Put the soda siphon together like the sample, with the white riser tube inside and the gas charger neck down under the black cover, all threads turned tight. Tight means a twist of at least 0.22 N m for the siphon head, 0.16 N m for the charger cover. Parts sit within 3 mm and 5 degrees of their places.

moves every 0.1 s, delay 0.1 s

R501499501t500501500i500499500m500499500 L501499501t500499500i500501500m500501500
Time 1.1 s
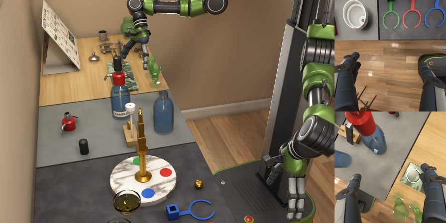C534 R464688627472592472428499569126t500425646i512574647m488574647e553628650 L576688427486597481484516597126t500575645i512426647m488426647e613622502

R503499498503497507500t500505500i500495500m500495500 L493499510497505499500t500491500i500509500m500509500
R507497495507491519500 L481499525492513498500t500488500i500512500m500512500
R511497490513483532500t500504500i500496500m500496500 L467499542486523497500t500489500i500511500m500511500
R514495487518476542500t500504500i500496500m500496500 L456498556481532497500t500489500i500511500m500511500
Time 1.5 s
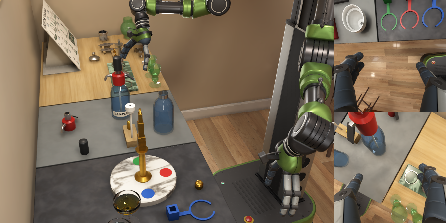C534 R465688626464590474425489565122t500430646i512569647m488569647e556629649 L573688430486597478492521597112t500565646i512436647m488436647e612624505

R515494486522470546500t500507502i500495501m500495501 L450498564479537496500t500489500i500511500m500511500
R515494486525466547500t500502500i500498500m500498500 L447498567478541496500t500489500i500511500m500511500
R514494486528463545500t500507501i500495501m500495501 L446498567478543496500t500489500i500511500m500511500
R513494486530461543500t500498499i500502499m500502499 L446498567478544496500t500489500i500511500m500511500
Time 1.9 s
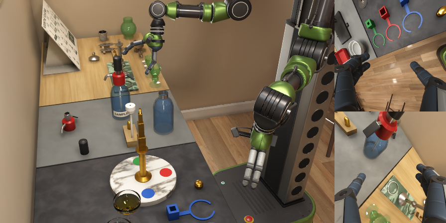C534 R469686621429566476429434526111t500435647i512564647m488564647e582634647 L555688452476590463536544583083t500551646i512450647m488450647e613631527

R513494486532459540500t500505501i500496501m500496501 L446498567478545496500t500497500i500502500m500502500
R512494487534458537500t500497499i500502499m500502499 L447499567479546496500t500487499i500510500m500510500
R512494488536458535500 L447499566479547496500t500498500i500501500m500501500
R511494488537458533500 L447499566479548496500t500488498i500510499m500510499
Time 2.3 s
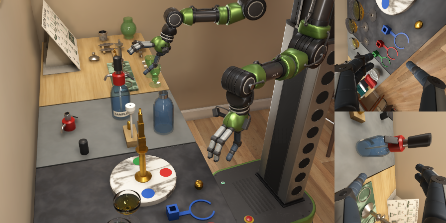C534 R471684617420547464458412478110t500436647i512563647m488563647e592633649 L539687470463583458567556549066t500541646i512458647m488458647e617633537

R510494488538458531500t500498499 L447498565478549496500t500502500i500500499m500500499
R510494488540458530500 L447498565478550495500i500499500m500499500
R510494488541458528500 L446498565478550495500
R509493488543459528500 L446499565478550494500
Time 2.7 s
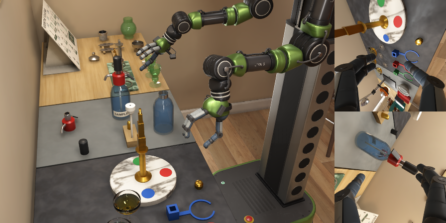C534 R474682613426540445508425434114t500434645i512565647m488565647e599633651 L522687490445575464582557495064t500541645i512460646m488460646e619633542

R509493488544460527500 L446499565477550494500
R509493488544461527500 L446498565476551494500
R508494489540466524500 L446498565476551494500
R507495491533473520500 L446498565475551494500
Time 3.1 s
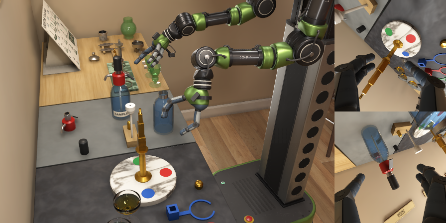C534 R477680608440550437557471423114t500434645i512565647m488565647e603632652 L504686511434572479567543439066t500542646i512459647m488459647e616633543

R505496494523482514500 L446497564474550494500
R503498497513490508500 L446498563473549495500
L452498557475544496500
L461498547479536497500
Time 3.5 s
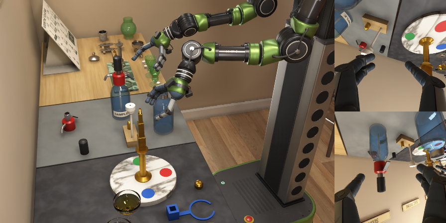C534 R479679606445557439574499433114t500434645i512565647m488565647e604632653 L487686532432573495525516405066t500542646i512459647m488459647e608632545

R502499500 L474498532485525498500
L486498518
hold
hold
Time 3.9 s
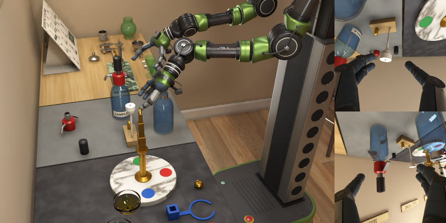C534 R479679607445557439574500433114t500434645i512565647m488565647e604632653 L478686542433574501498500400066t500542646i512459647m488459647e601630548

hold
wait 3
R501499500
L502498499
hold
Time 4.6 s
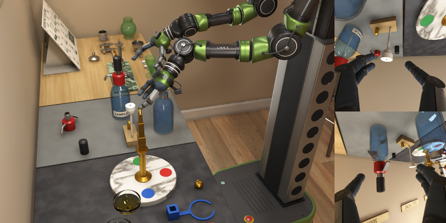C534 R479679607445557439574500433114t500434645i512565647m488565647e604632653 L478686543433574501498500400066t500542646i512459647m488459647e600630548

hold
hold
L500500501t500499500i500501500m500501500
L492502504t500495500i500505500m500505500
L484506507500501500500
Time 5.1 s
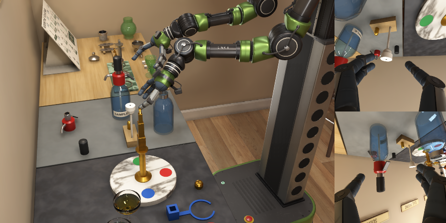C534 R479679607445557439574500433114t500434645i512565647m488565647e604632653 L478685542433574501498500400066t500542646i512459647m488459647e601630548

L477511507t500495500i500505500m500505500
R501499500 L476517506i500502500m500502500
L479518504t500491498i500507499m500507499
L484517502t500497500i500502500m500503500
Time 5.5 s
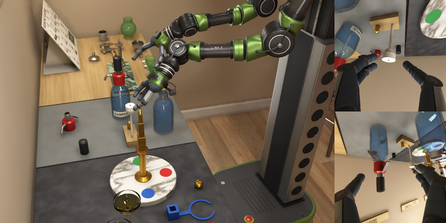C534 R479679607445557439574500433114t500434645i512565647m488565647e604632653 L472688544433574502497500400056t500537646i512464647m488464647e594628549

L490512501t500501500m500501500
hold
hold
hold
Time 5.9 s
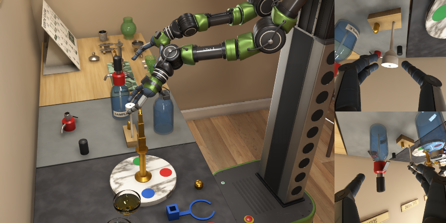C534 R479679607445557439574500433114t500434645i512565647m488565647e604632653 L467693545433574502497500400051t500535645i512466647m488466647e587625550

hold
L501499499t500496500i500504500m500504500
Lt500488500i500512500m500512500
Li500512500m500512500
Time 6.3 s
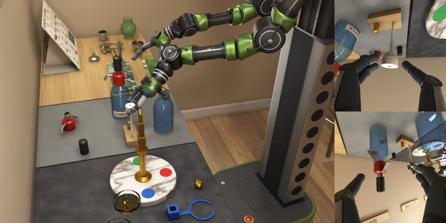C534 R479679607445557439574500433114t500434645i512565647m488565647e604632653 L467693545433574502497500400048t500534645i512468647m488468647e587625550

Lt500489500i500511500m500511500
Lt500496499i500504499m500503499
Lt500492497i500506498m500506498
Lt500486495i500510496m500510496
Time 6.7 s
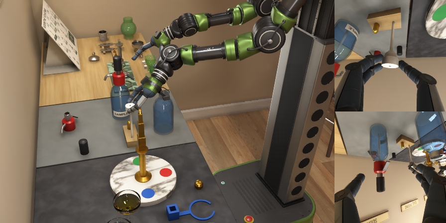C534 R479679607445557439574500433114t500434645i512565647m488565647e604632653 L467693545433574502497500400031t500525646i512477647m488476647e587625550

Lt500486495m500511496
L501496500t500486495i500512496m500512496
L501482500m500512497
L502466501t500486496
L506448504
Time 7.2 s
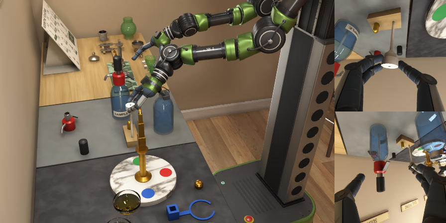C534 R479679607445557439574500433114t500434645i512565647m488565647e604632653 L467692545433574502497500400029t500524644i512477646m488477646e587625550

L513437508499500501500
L522430515498501501500
L530428520498502502500
L537429526498503501500
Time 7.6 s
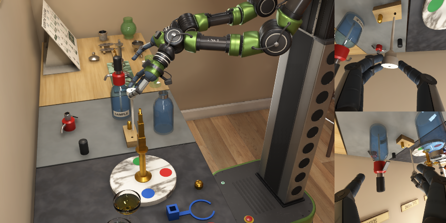C534 R479679607445557439574500433114t500434645i512565647m488565647e604632653 L470675547433574501497499400029t500524645i512477646m488477646e594628550

L543433530499504501500
L550442535500506500500
L555453538501507499500
L552468535502507499500
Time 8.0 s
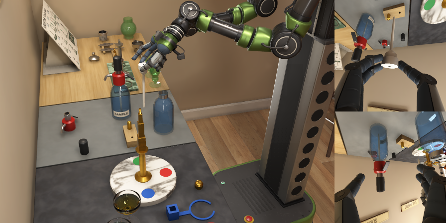C534 R479679607445557439574500433114t500434645i512565647m488565647e604632653 L482653556432573503493497400029t500524645i512477646m488477646e604631550

L543480529503507499500
L528490519502505499500
L515496510
hold
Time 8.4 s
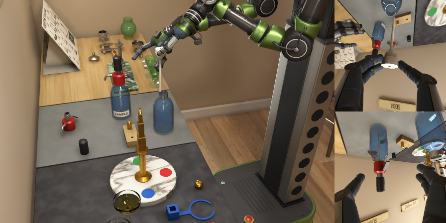C534 R479679607445557439574500433114t500434645i512565647m488565647e604632653 L497645566433574509486500401029t500524645i512477646m488477646e613633549

hold
hold
hold
hold
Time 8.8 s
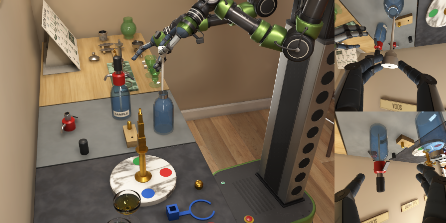C534 R479679607445557439574500433114t500434645i512565647m488565647e604632653 L498645567434574510485500401029t500524645i512477646m488477646e614633549

hold
L502513500502500499500
L502528500503500498500
L502545500
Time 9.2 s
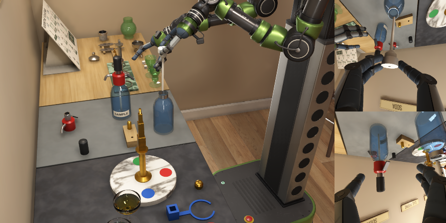C534 R479679607445557439574500433114t500434645i512565647m488565647e604632653 L498647567434574511485501401029t500524645i512477646m488477646e614633549

L502554500
L502559500
L502561500
L502560500
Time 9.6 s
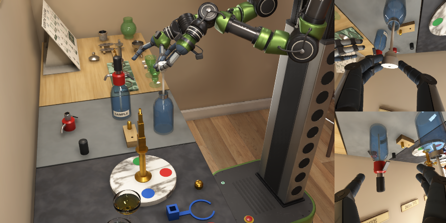C534 R479679606445557439574500433114t500434645i512565647m488565647e604632653 L498663567435575512485503401029t500524645i512477646m488477646e617633548

L502558500
L502548500
L502537499
L501527499
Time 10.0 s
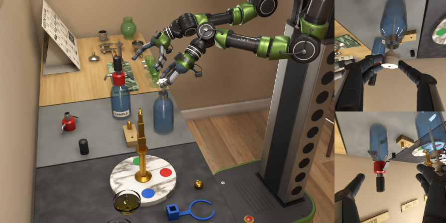C534 R479679607445557439574500433114t500434645i512565647m488565647e604632653 L498682567435575512485503401029t500524645i512477646m488477646e618633547

L501520500
L501513500
hold
hold
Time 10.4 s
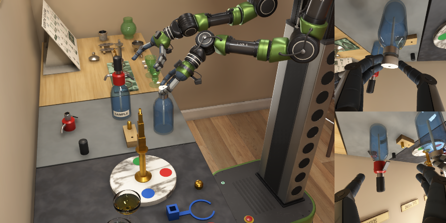C534 R479679607445557439574500433114t500434645i512565647m488565647e604632653 L498688567435575512485503401029t500524645i512477646m488477646e617633548

hold
hold
R519500499500498500500 Lt500493498i500506498m500506498
R538501499500495500500 Lt500501500i500501500m500501500
R560502498500493500500 L502499500t500501500i500498500m500498500
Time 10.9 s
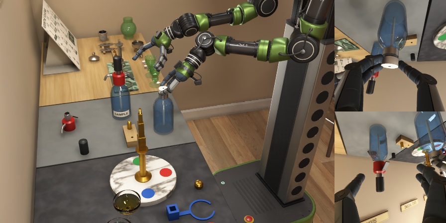C534 R481679606445557439575500434114t500434645i512565647m488565647e605632653 L498688567435575512485503401030t500524645i512477646m488477646e617633548

R573502498500491500500 L504496500t500502500i500497500m500497500
R580502497500491500500 L512487498t500503500i500496500m500496500
R582502495500490500500 L519475495t500508500i500492500m500492500
R580503490500490500500 L519466488500502500500t500509500i500491500m500491500
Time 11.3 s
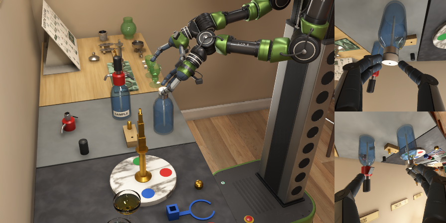C534 R503680606451558434580500440114t500434645i512565647m488565647e620627660 L500686566435575512485503401037t500527645i512473646m488473647e618633547

R576503484500490500500 L511462479500503500500
R566503479500490500500 L489468466499506500500
R555501477499491500500 L467479456499508500500t500502501
R544501475499493500500 L450491448498510500500
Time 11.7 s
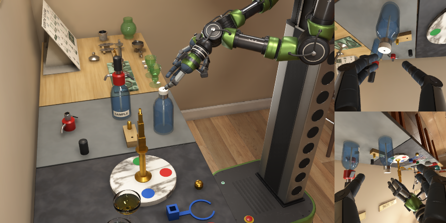C534 R527681600459558430586500449114t500434645i512565647m488565647e629618677 L502675559436575515481503402052t500535645i512466646m488465646e624634545

R538501472499493500500 L443500445498510499500
R536501466499493501500 L442508444498510499500
R537502460500493500500 L443513444499510500500
R539502450500492500500 L445519445499509500500
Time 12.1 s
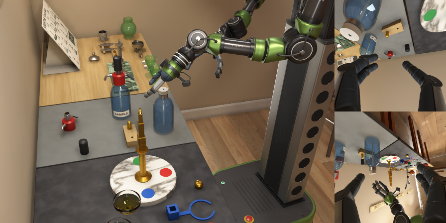C534 R539682591464557427590500456114t500434645i512565647m488565647e613617695 L484676543439576520470501405054t500536646i512465646m488465646e612633545

R542502441500491500500 L448521448499509501500
R544503435500490500500 L457519456499507500500
R544503434500490500500 L468515467499506500500
R539502443500492500500 L482509480
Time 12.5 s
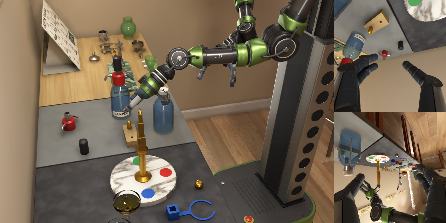C534 R551683573470557423593500464114t500434645i512565647m488565647e591622693 L468682528441577526461501408054t500536646i512465646m488465646e594628541

R531501456500493500500
R520500473
R511500487
L501500501
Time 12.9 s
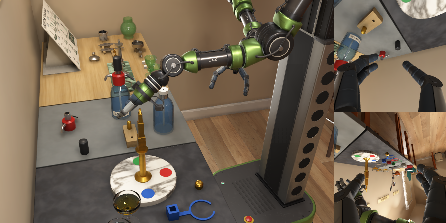C534 R560683559475557422596500470114t500434645i512565647m488565647e584627681 L464684524442577527459500409054t500536646i512465646m488465646e588626539

hold
hold
hold
R501499500
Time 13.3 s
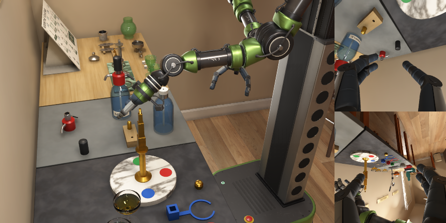C534 R560683559476557422596500471114t500434645i512565647m488565647e584628680 L464684524442577527459500409054t500536646i512465646m488465646e588625539

B506495497
B516487493
B527477488
B536469484
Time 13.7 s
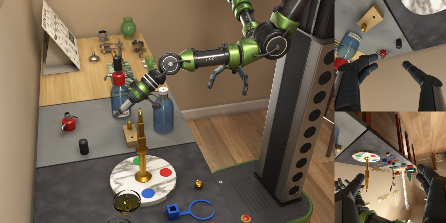C534 R556683560475557422595501470114t500434645i512565647m488565647e581628681 L460683527441576528458500409054t500536646i512465646m488465646e584625540

B543463481
B548460479
B548459479
B546461479
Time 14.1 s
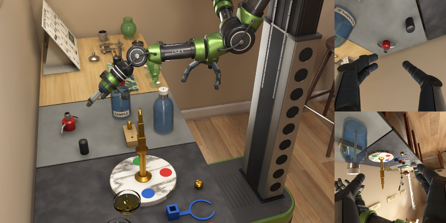C534 R529683574471557423593500464114t500434645i512565647m488565647e565628691 L431684546444577531452500412054t500536646i512465646m488465646e560625550

B541465481
B534471485
B524479489
B513489494
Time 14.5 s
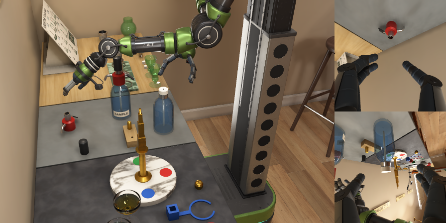C534 R508683586467557425592500460114t500434645i512565647m488565647e547628702 L409684563445577533448500414054t500536646i512465646m488465646e536626561

hold
hold
hold
hold
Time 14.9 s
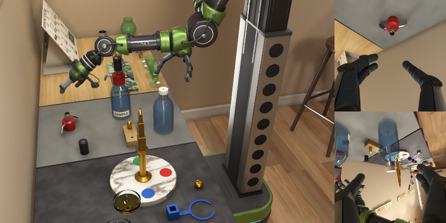C534 R507683587466557425591500459114t500434645i512565647m488565647e544628704 L407684565445577534448500415054t500536646i512465646m488465646e532626564

hold
hold
hold
hold
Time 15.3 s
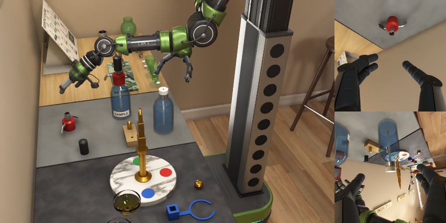C534 R506683587466557425591500459114t500434645i512565647m488565647e545628704 L406684565446577534448500415054t500536646i512465646m488465646e531625564

hold
hold
hold
hold
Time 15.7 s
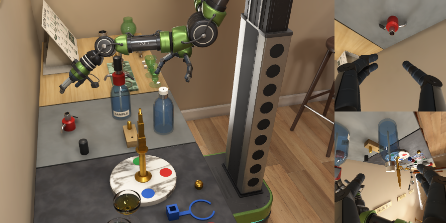C534 R506683587466557425591500459114t500434645i512565647m488565647e545628705 L407684565445577534448500415054t500536646i512465646m488465646e531626564

hold
hold
R501504500e500505500 L501504500e500504500
R502512500e500512500 L502511500e500512500
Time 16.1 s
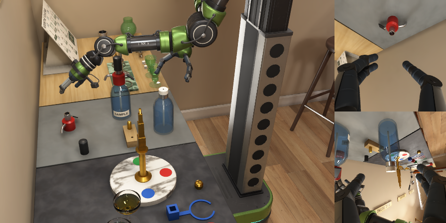C534 R506683587466557425591500459114t500434645i512565647m488565647e545628705 L406684565445577534448500415054t500536646i512465646m488465646e531625564

R502522500e500521499 L502521500e499520500
R501530500e500526499 L501529500e498525500
R501533500e501529498 L501533500e498527500
R500532500e501529499 L500532500e498528500
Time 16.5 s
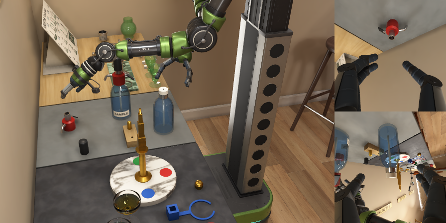C534 R506692587466557425591500459114t500434645i512565647m488565647e545635704 L407692565446577534448500415054t500536646i512465646m488465646e531632564

R501529500e500529500 L501529500e499528500
R501528500e500529500 L501527500e499528500
R502526500e500528500 L502526500e500528500
R502522500e500527502 L501521500e501528500
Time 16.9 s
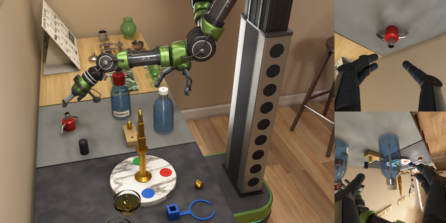C534 R506700587466557425591500459114t500434645i512565647m488565647e545642704 L406701565445577534448500415054t500536646i512465646m488465646e531639564

Re500520502 L501513500e501521500
R501506500
hold
hold
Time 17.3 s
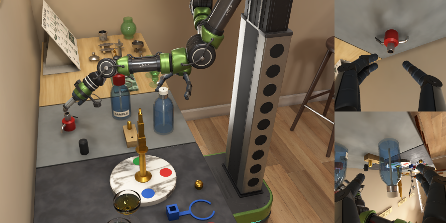C534 R506704587466557425591500459114t500434645i512565647m488565647e545649705 L406705565445577534448500415054t500536646i512465646m488465646e531647564

hold
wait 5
R496507491t500505500i500495500m500495500 L496510503t500495500i500505500m500505500
R492514481 L490521506
R488521472t500505500i500495500m500495500 L485531509t500494500i500505500m500505500
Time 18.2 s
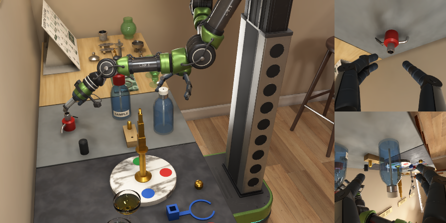C534 R506705587466557425591500459112t500435645i512564647m488564647e545649704 L406706565445577534448500415052t500535646i512466646m488466647e531647564

R487523469t500503500 L483534509t500498499i500501500m500501500
R486524468t500510501i500493501m500493501 L484533509t500493498i500505499m500505499
R486524468t500503500i500498500m500498500 L487528508t500497499i500502500m500502500
R487522470t500499500 L492518506t500493499i500505499m500505499
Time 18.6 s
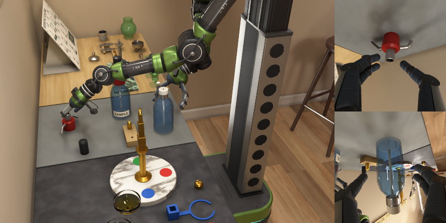C534 R501713576466557425591500459096t500444646i512557647m488557647e546653690 L400717568445577534448500415039t500528645i512472646m488471646e519640565

R489519475 Lt500502501i500500501m500500501
R493512483i500501500m500501500
R497507491i500501500m500501500
Li500499500
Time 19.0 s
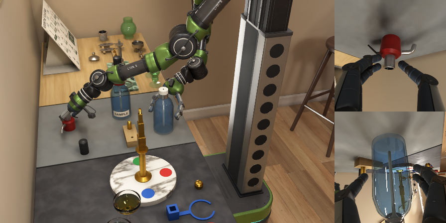C534 R497718569466557425591500459100t500441646i512558647m488558647e545654682 L399721569445577534448500415038t500528645i512472647m488472647e515638565

hold
hold
Rt500504500i500496500m500496500 Lt500496500i500505500m500505500
Rt500511500i500489500m500489500 Lt500488500i500512500m500513500
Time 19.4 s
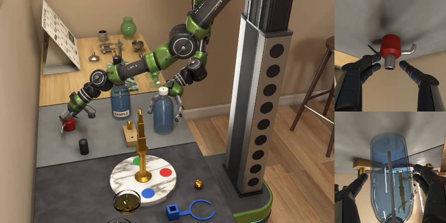C534 R497719568466557425591500459100t500441646i512558647m488558647e545654682 L399721569445577534448500415040t500529645i512472647m488472647e515638565

Rt500511500i500489500m500489500 Lt500488500i500512500m500513500
Rt500511500i500489500m500489500 Lm500508500
Rt500502500i500498500m500498500 Lt500497498i500503498m500502498
Rt500511500i500492500m500492500 Lt500496497i500504497m500501498
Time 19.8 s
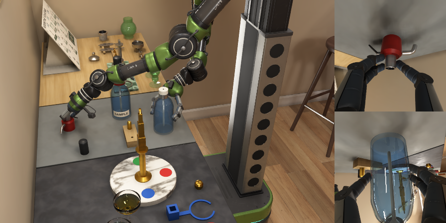C534 R497719568466557425591500459080t500451646i512548647m488548647e545654682 L399721569445577534448500415021t500520646i512480648m488483647e515638565

Rt500522498i500483499m500484499 Lt500490497i500510497m500507498
Rt500530495i500477498m500478498 Lm500508498
R501497502i500477498m500478498 Lt500490497i500510498m500509498
R502484510t500530494i500474497m500475497 Lt500489496i500510497
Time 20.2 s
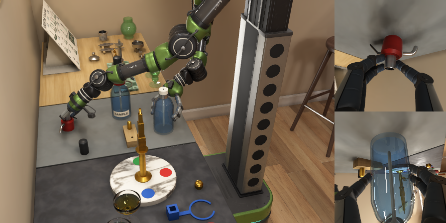C534 R497719568466557425591500459076t500454645i512548647m488547647e545654682 L399720569445577534448500415019t500519645i512481647m488484647e515638565

R503470521500501500500i500473497m500474497 Lt500488496i500511497m500509497
R505462541500502500500 L502500501t500488496i500512497m500510497
R506462560500503500500
R506467575500504500500 Lt500486495i500513496m500512496
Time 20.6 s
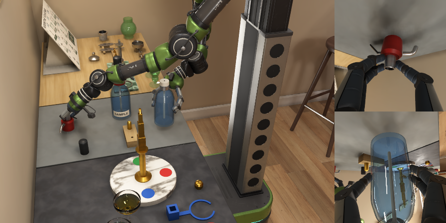C534 R498711576466558426591500458076t500454645i512548647m488547647e546653689 L399720569445577534448500415019t500518645i512481647m488484647e515638565

R503469580499505500500
R493473580499506500500 Lt500485494i500514495m500513495
R483475576499507501500
R472480566500508501500 Lt500483493i500516494m500514494
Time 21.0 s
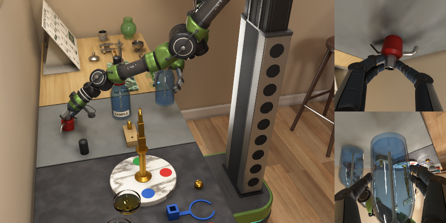C534 R498702601462558428589500454076t500454645i512548647m488547647e551646711 L399720570446577534447500415018t500518645i512481647m488484647e515637565

R465485555500509501500
R459490544500509500500 Lt500482493i500517494m500515494
R453493537500509500500 L502499499
R445495533500510500500 L502489499t500480492i500518493m500517493
